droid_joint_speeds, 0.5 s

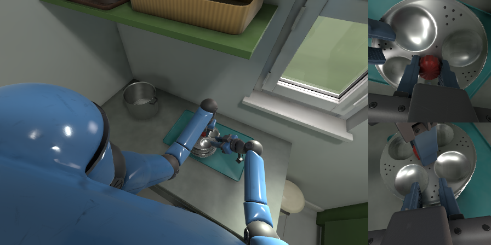R joints -21 16 77 45 -69 -66, 535 116 150, 14 76 -63, 98 -18 0, 30. L joints -3 19 88 0 -107 -167, 547 193 152, 0 0 -100, -18 98 0, 33. Torso joints 764. Base. Camera 91 38 901, 50 31 -81, 53 -85 0

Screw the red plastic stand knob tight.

[0.00, 0.00, 0.00, 0.00, 0.00, 0.00, 0.68, 0.00, -0.01, 0.01, 0.00, 0.00, 0.00, 0.49, 0.000, 0.000, 0.000, 0.000]
